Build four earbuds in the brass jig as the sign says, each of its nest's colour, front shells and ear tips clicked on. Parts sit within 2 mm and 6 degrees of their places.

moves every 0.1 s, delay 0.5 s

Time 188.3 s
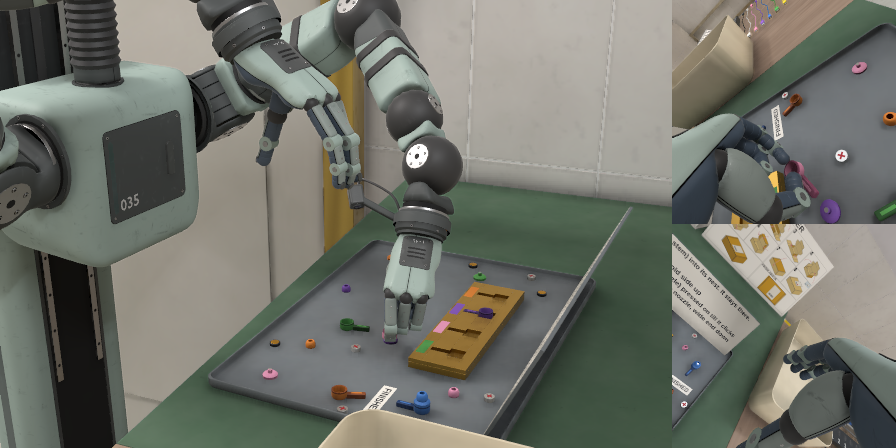C522 R492572459499600500583501444081t513490603i518589604m503590605r489590602e408533477 L516632490486599504512498599005t515474591i515450592m506463556r492465550e512557577

L514499506500482502500
L514500506500481502500
L514500506500481502500
L515500506499481502500
L514500506499482502500
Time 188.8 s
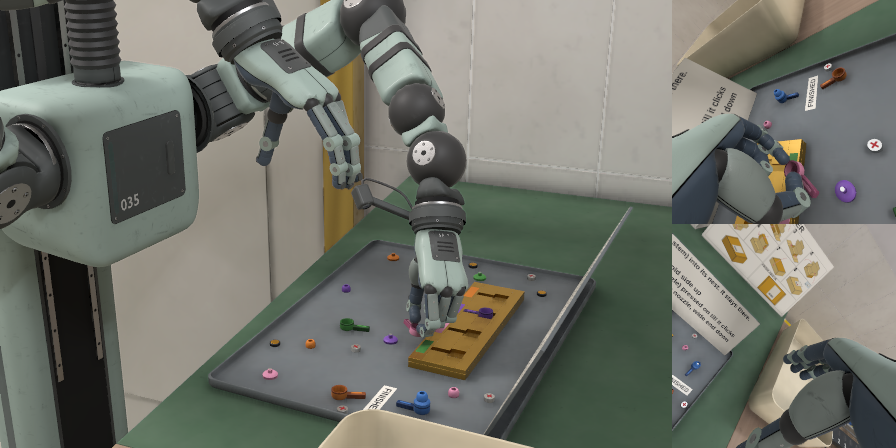C522 R492572459499600500583501444081t513490603i518589604m503590605r489590602e408533477 L524632492481598499476497597005t515474591i515450592m506463556r492465550e514556582

L514500506499482502500
L513500506499482502500
L512500505499484501500
L509500504499488501500
L506500503499492501500
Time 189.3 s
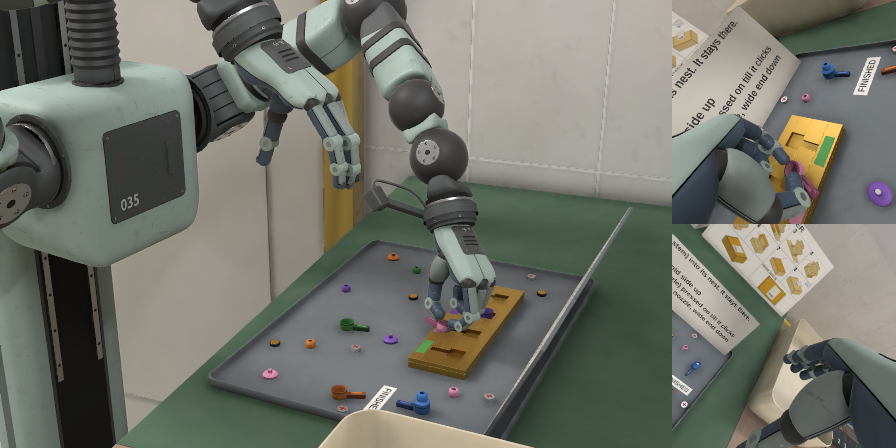C522 R492572459499600500583501444081t513490603i518589604m503590605r489590602e408533477 L532632495478597490444496583005t515474591i515450592m506463556r492465550e514556584

L503499502500496500500
L501499502
hold
hold
hold
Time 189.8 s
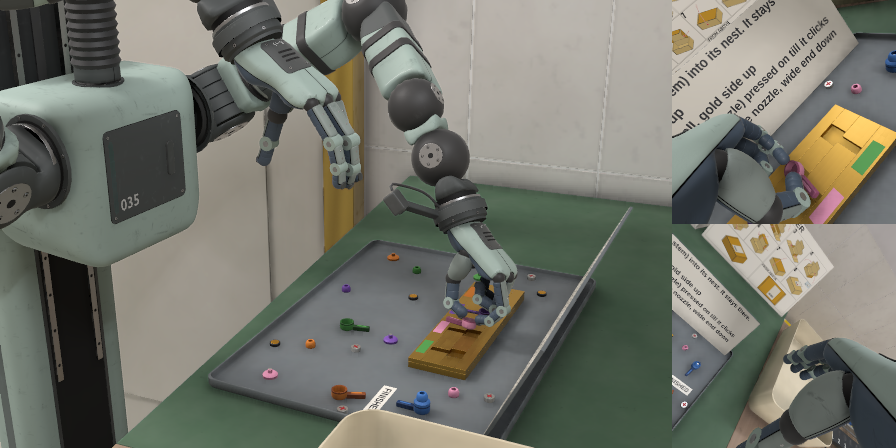C522 R492572459499600500583501444081t513490603i518589604m503590605r489590602e408533477 L539632497479596482422495562005t515474591i515450592m506463556r492465550e514556584

hold
L499499500
L498499500
L498500500
hold
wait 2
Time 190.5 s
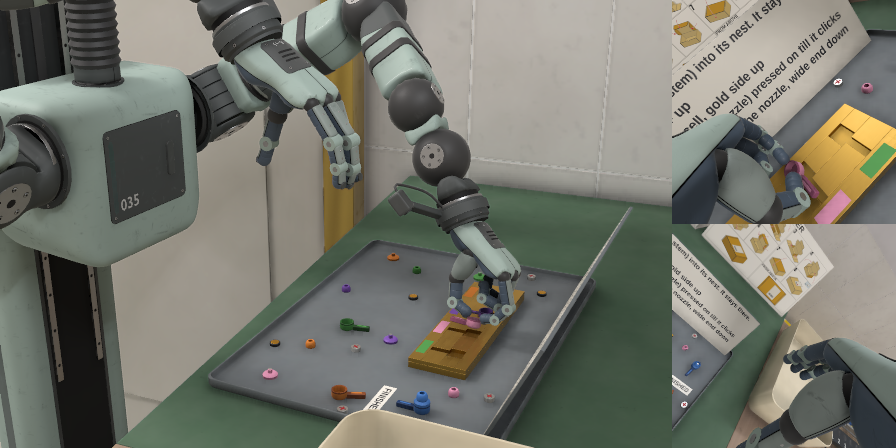C522 R492572459499600500583501444081t513490603i518589604m503590605r489590602e408533477 L540632497479596481420495559005t515474591i515450592m506463556r492465550e514556584

L499501500500501499500
L499503500500503497500
L499504500
L499503501
L500501501t499496498m500499499r500499499
L500500502
L500500501
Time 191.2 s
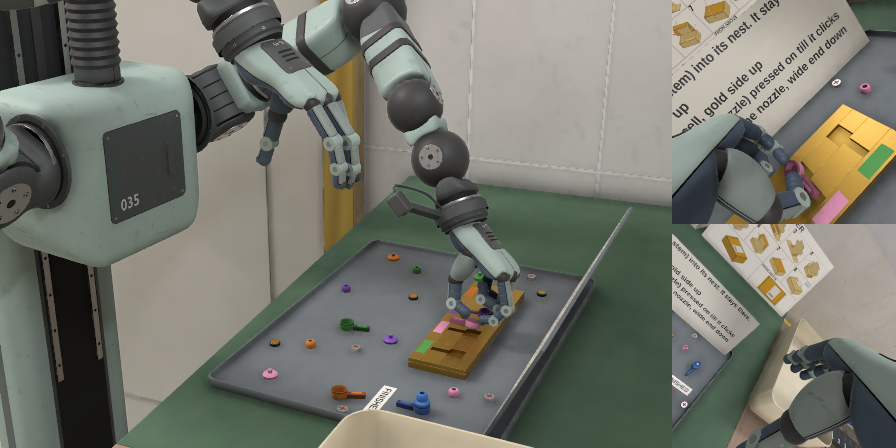C522 R492572459499600500583501444081t513490603i518589604m503590605r489590602e408533477 L540633497480596481420495560005t515474591i515450592m506463556r492465550e514556584

L500500501500500499500
L499500500504501496500
L498500499509501493500
L497500498511501492500
L498500498510500492500e488499478
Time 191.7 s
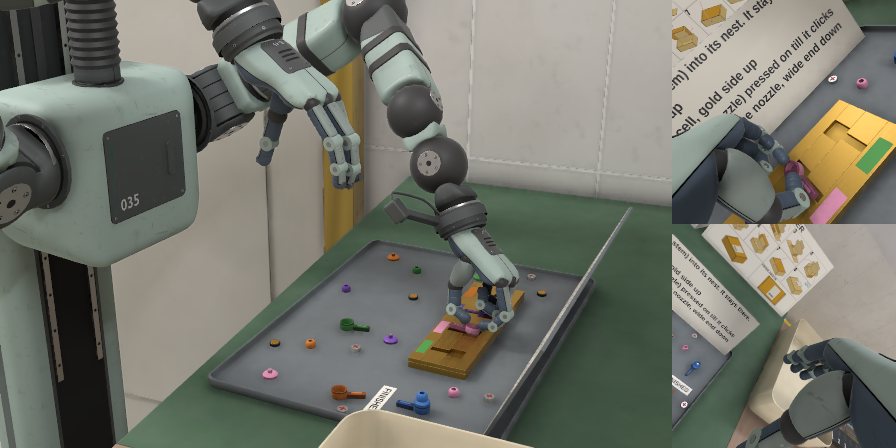C522 R492572459499600500583501444081t513490603i518589604m503590605r489590602e408533477 L540634497481597482421497562005t514474591i515450592m506463556r492465549e514556583

L499499499506500494500
hold
hold
hold
hold
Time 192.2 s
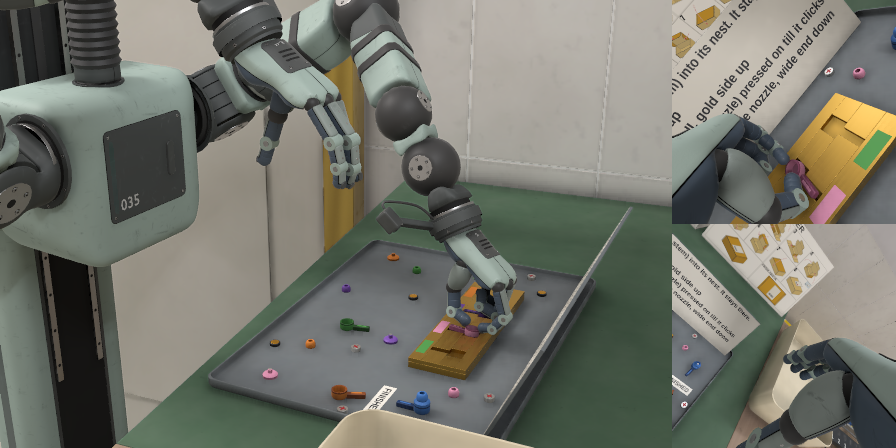C522 R492572459499600500583501444081t513490603i518589604m503590605r489590602e408533477 L540635497490599492422497562005t513474591i515450592m506463555r492464549e510554577

L499500501500501500500t501498499i500502499
Lt501500500i500501500
Lt500501500i500499500
hold
Lt500502500i500498500
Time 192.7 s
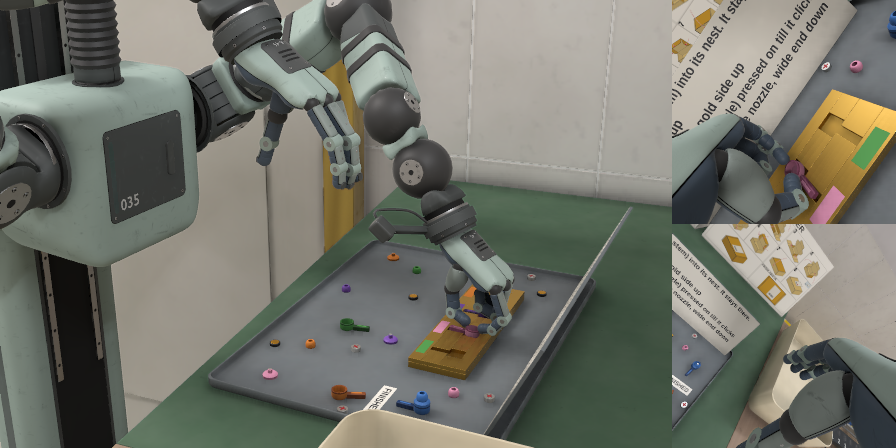C522 R492572459499600500583501444081t513490603i518589604m503590605r489590602e408533477 L540635496495600498422498562005t513474590i515450592m506463555r492464549e508554574

Lt500504500i499495500m500501503r500501503
L500496501t500505501i499493500m500501504r500501504
L499493501500501500500t500503500m500500505r500501504
L496493498500505500500m500500504r500501503
L492497495500509500500r500501502
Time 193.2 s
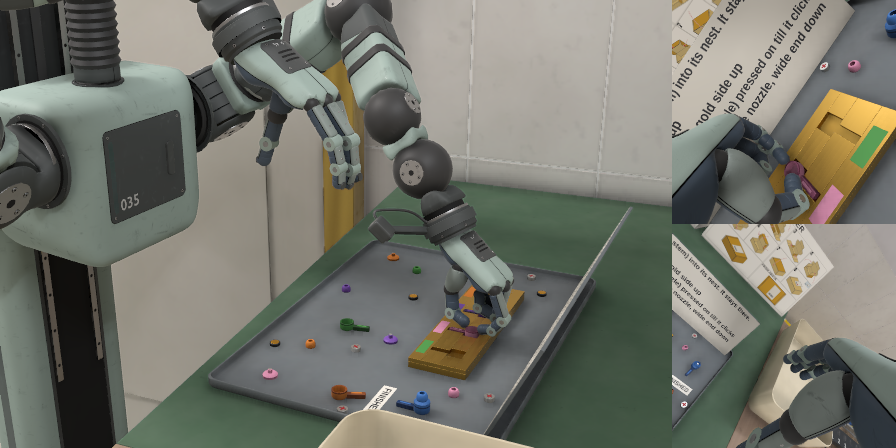C522 R492572459499600500583501444081t513490603i518589604m503590605r489590602e408533477 L540635496495600498422497563006t514475590i515449592m506463555r492464549e508554574

L488498492500513500500t501500500r500500502
L484498489500517500500m500500501r500500501
L482498488500519499500
L482499488500520499500
L482499488499520499500
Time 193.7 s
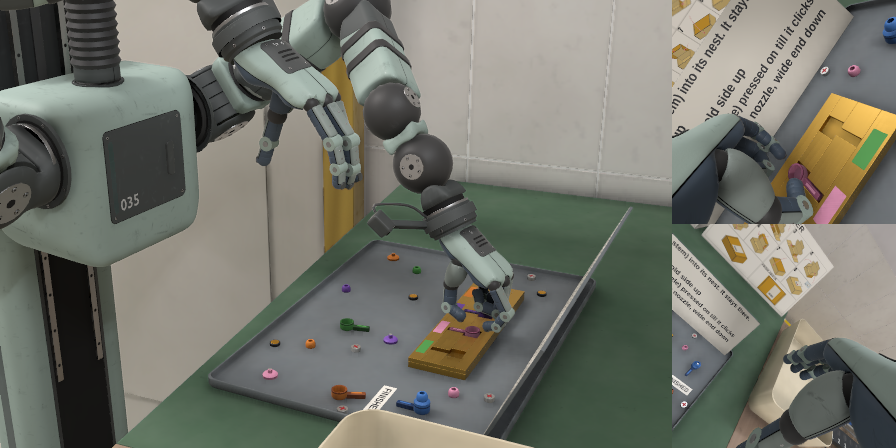C522 R492572459499600500583501444081t513490603i518589604m503590605r489590602e408533477 L539633496495600498424497565014t513479591i514442592m506463561r492466554e508553575

L482499489499519500500
L482499489500519500500
L482499488500519499500
L482499488499520499500
L483499488499520500500
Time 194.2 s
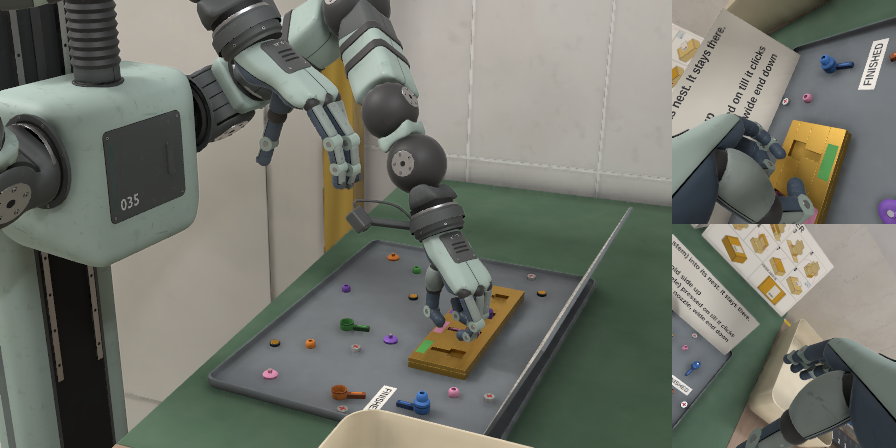C522 R492572459499600500583501444081t513490603i518589604m503590605r489590602e408533477 L531633490496600500448498586014t514479591i514442592m505463562r492466555e508553574

L483500488499519500500
L482501488499519499500
L482501489499519499500
L482501489500519500500
L483501489500519500500
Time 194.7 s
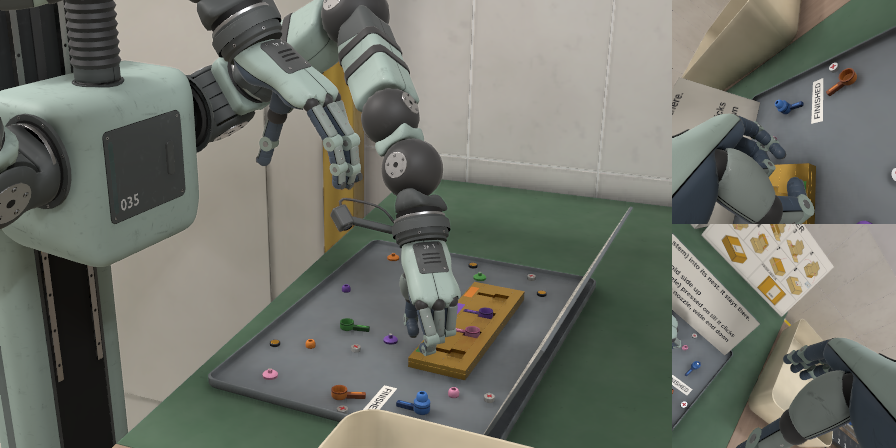C522 R492572458499600500583501444081t513490603i518589604m503590605r489590602e408533477 L521633483497600501482498598014t514479591i514442592m505463562r492466555e507555572

L483501488499519499500
L482502488499519500500
L482502488499519500500
L484502490499519500500
L486501491499517500500
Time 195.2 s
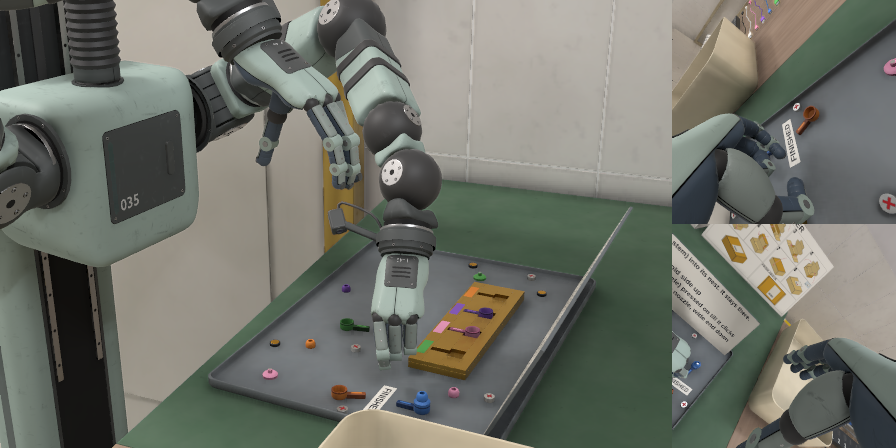C522 R492572459499600500583501444081t513490603i518589604m503590605r489590602e408533477 L512633476499600501519499598014t514479591i514442592m505463562r492466555e506559566

L488501493499513500500
L492501496499508500500
L496499499499504500500
hold
L499499501
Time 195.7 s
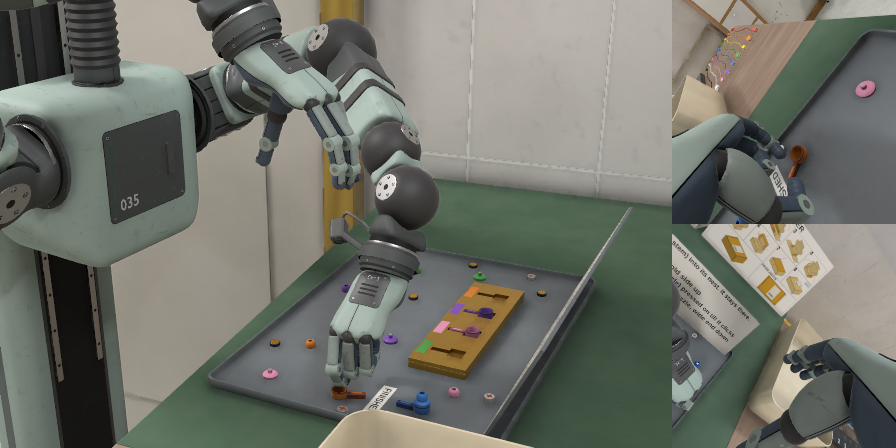C522 R492572458499600500583501444081t513490603i518589604m503590605r489590602e408533477 L503635470500600500553500585014t514479591i514442592m505463562r492466555e502566557

hold
L500500501t500498500i500502500
L500502501t500498499i500502499
L499505501t500497499i501504499m500500498r500500498
L499505501t500501500i500501500m499500500r500500501
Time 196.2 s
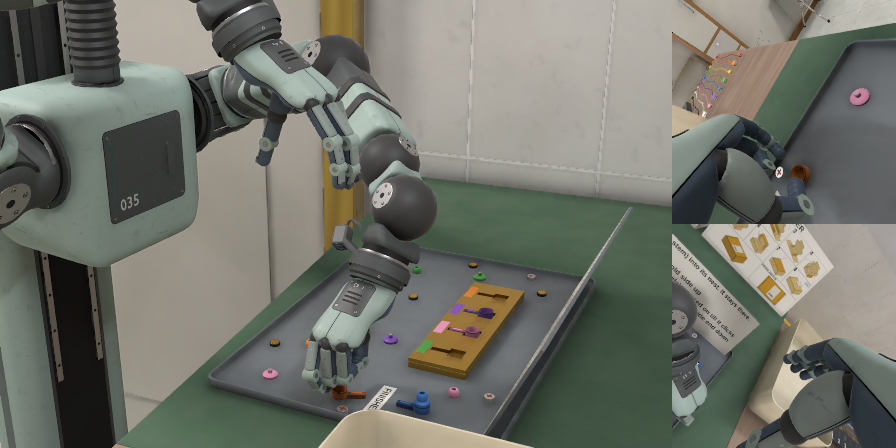C522 R492572458499600500583501444081t513490603i518589604m503590605r489590602e408533477 L499635467500600499564501577014t514479591i514442592m505463562r492466555e500569553

L499504502t500499500i500502500m500500499r500500499
Lt500501501i500500501m500500501r500500501
L500501501t500499500
L500500501i500499500
Lt500497500i500504500
Lt500496500i500505500
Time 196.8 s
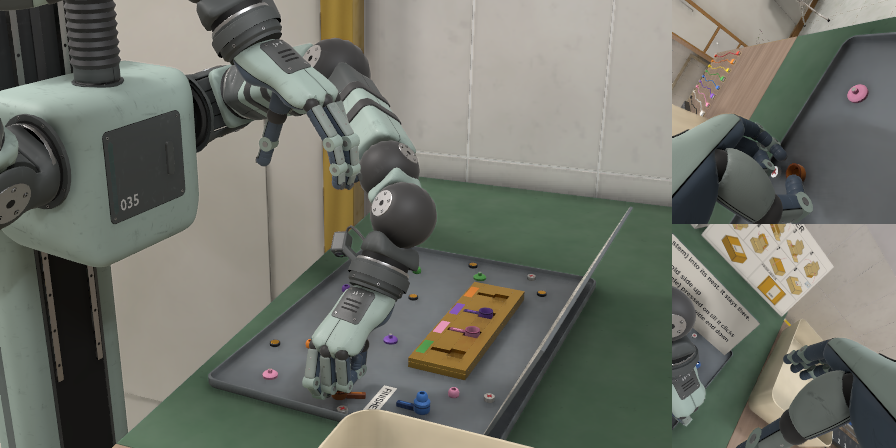C522 R492572458499600500583501444081t513490603i518589604m503590605r489590602e408533477 L499637467500600499564501577011t514477590i515445591m505463561r492466555e500570553

Lt500496500i500505500
Lt500497500i501506500
Lt500501500i500502499
Lt501499499i501503498m500500498r500500498
L500499502m500500497
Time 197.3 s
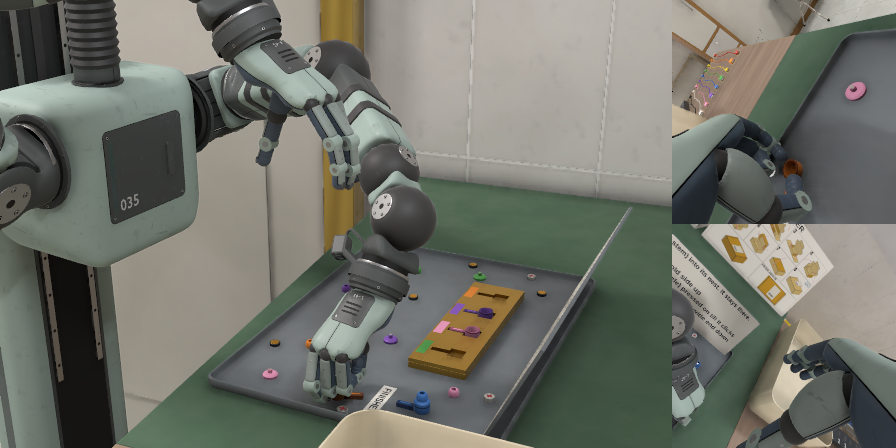C522 R492572458499600500583501444081t513490603i518589604m503590605r489590602e408533477 L499638467500600499564501577008t514476590i515446592m505463562r492466555e500571553

L500498502t501496498i501504498r500500497
L499495501t500496499i500503499m500500497
L499492501r500500498
L499492501m500500497r500500498
hold
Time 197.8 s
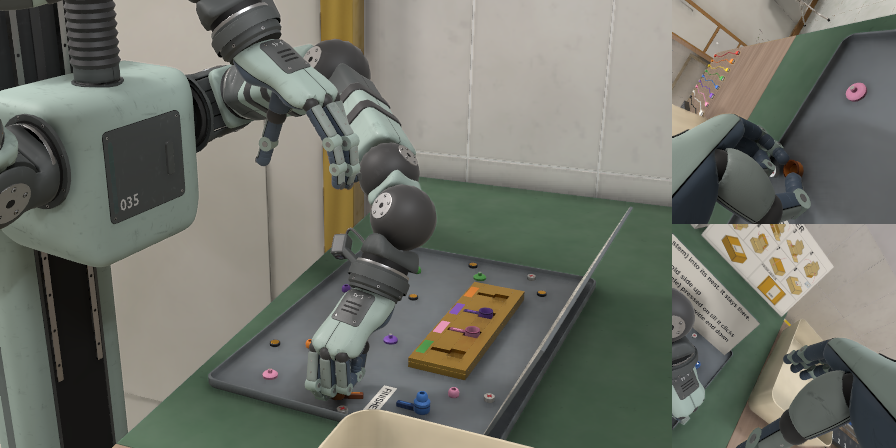C522 R492572458499600500583501444081t513490603i518589604m503590605r489590602e408533477 L499638467500600499564501577005t515475590i515450592m505463561r492466554e500571553

hold
Lr500499499
hold
hold
L500499502
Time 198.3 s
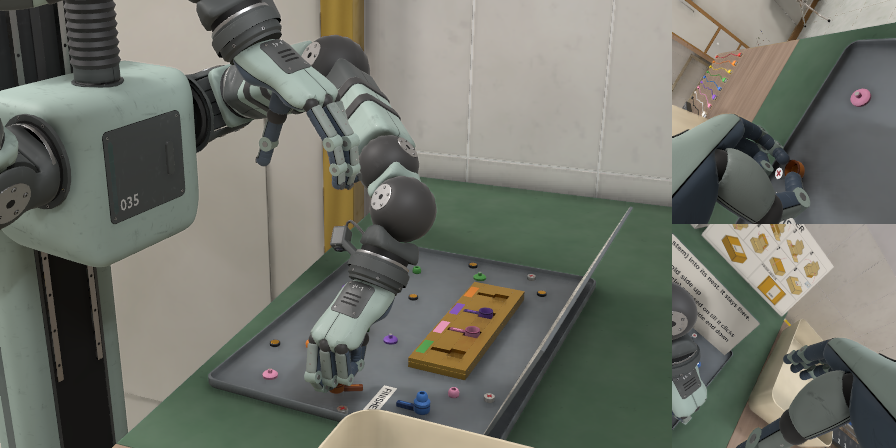C522 R492572458499600500583501444081t513490603i518589604m503590605r489590602e408533477 L499635467500600499564501577005t515474591i515450592m505463557r492466551e500570553

hold
hold
L500499502
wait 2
L502499504500496499500
L505498507501492499500
L508498511501487500500
L510498513500483500500
L511497514500482499500e509487517
L512497514501481499500
L512497514501481500500
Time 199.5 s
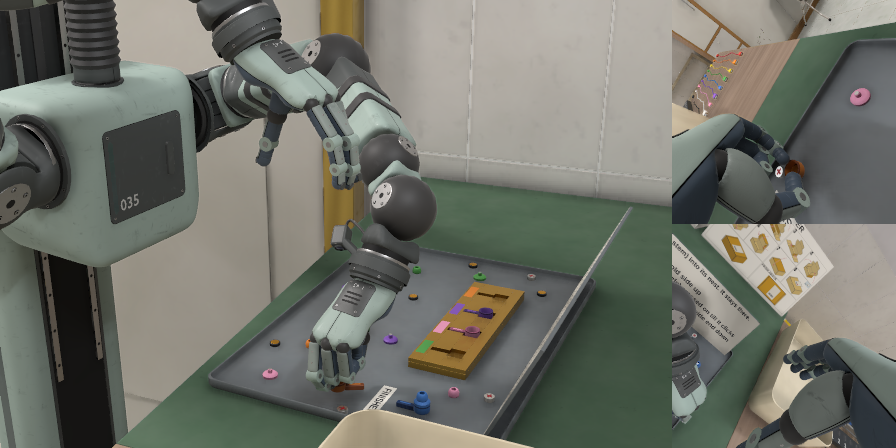C522 R492572458499600500583501444081t513490603i518589604m503590605r489590602e408533477 L499635467500600499562500578005t515474591i515450592m505463556r492465550e500568554

L511498513500481500500
L511498513500482499500
L511497514501482499500
L511497514501481500500
L512498513501481500500
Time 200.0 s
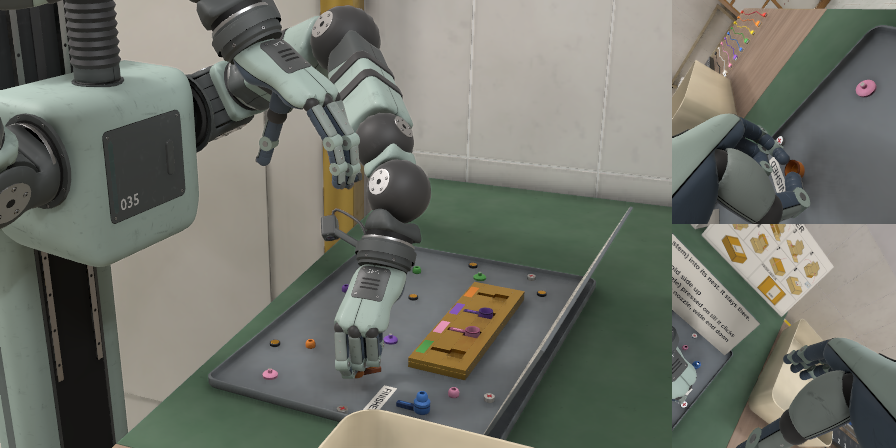C522 R492572459499600500583501444081t513490603i518589604m503590605r489590602e408533477 L505634473501600501536499593005t515474591i515450592m505463556r492465550e504561562

L512499513501482500500
L512498513501482500500
L512498514501481500500
L511498514501482500500
L511498513501482500500
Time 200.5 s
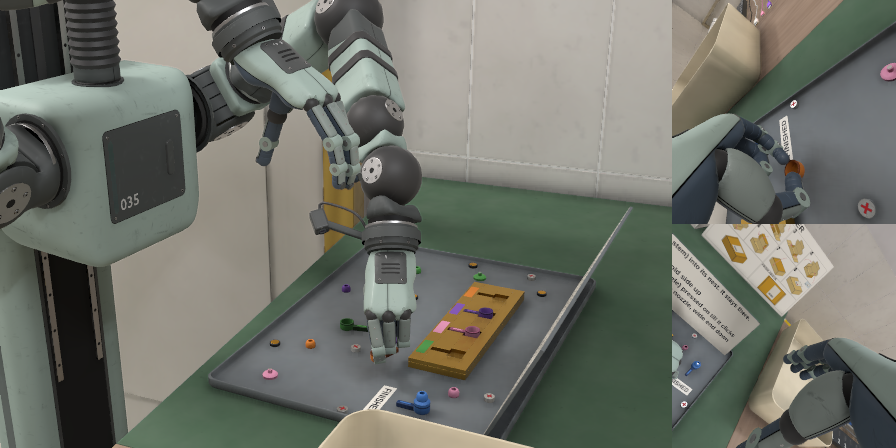C522 R492572458499600500583501444081t513490603i518589604m503590605r489590602e408533477 L512633480501600502501498600005t515474591i515450592m505463556r492465550e505555569

L512498513501481500500
L511499513501481499500
L511499514501482499500
L512498513501482500500
L512499513501482501500
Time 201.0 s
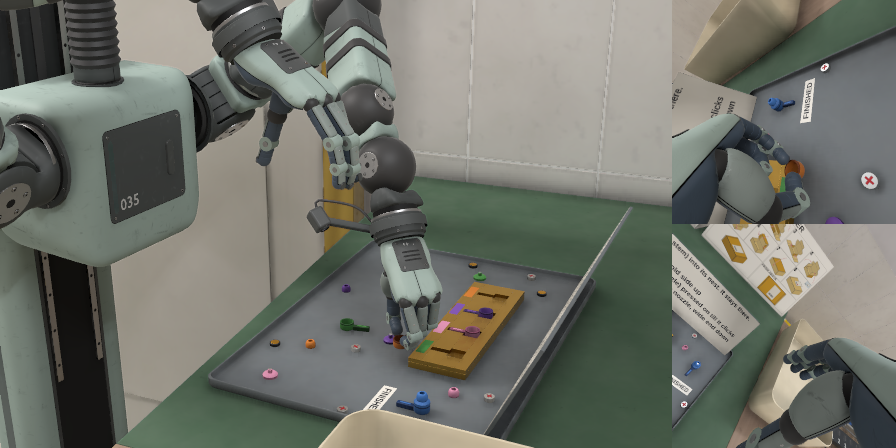C522 R492572458499600500583501444081t513490603i518589604m503590605r489590602e408533477 L519633487499600504467496594005t515474591i515450592m505463556r492465550e504551572

L512499513501482500500
L511498514501481500500
L511498514501481500500e500503497
L512499513500482500500
L513499513500481500500
